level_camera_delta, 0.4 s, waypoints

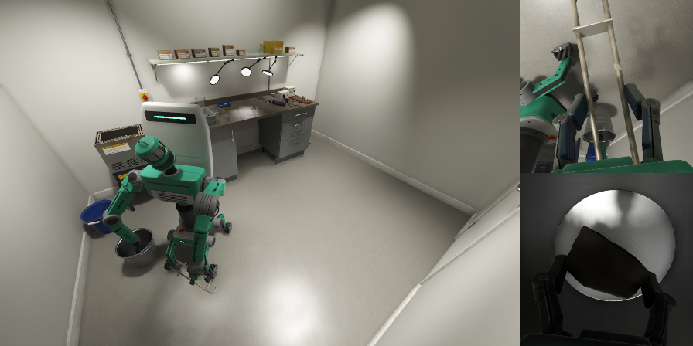R -1050 1607 856, 1 100 0, -94 1 -35, 92. L -377 1139 461, -26 96 7, -25 0 -97, 50. Base. Camera 1665, 0 61 79, 100 0 0

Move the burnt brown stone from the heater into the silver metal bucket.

R500528500499500501491 L500500500499500500491 B500501500
